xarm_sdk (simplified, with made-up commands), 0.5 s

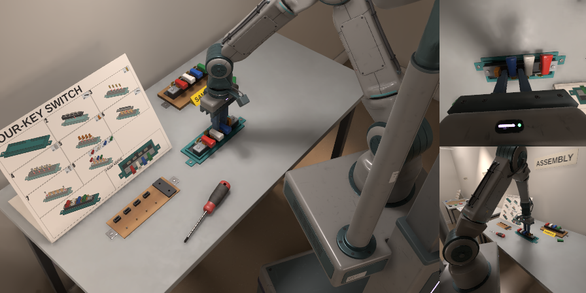R 406 315 59, -1 0 -100, -51 86 0, 23. Base. Camera -538 646 1076, 63 -22 -75, -33 -95 1
arm.set_servo_cartesian([406.3, 315.1, 58.8, 180.0, -0.3, -149.6])
arm.set_gripper_position(176)
base.move(0.0, 0.0, 0.0)

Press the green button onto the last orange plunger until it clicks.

arm.set_servo_cartesian([473.8, 278.5, 89.5, 180.2, -0.2, -165.1])
arm.set_gripper_position(230)
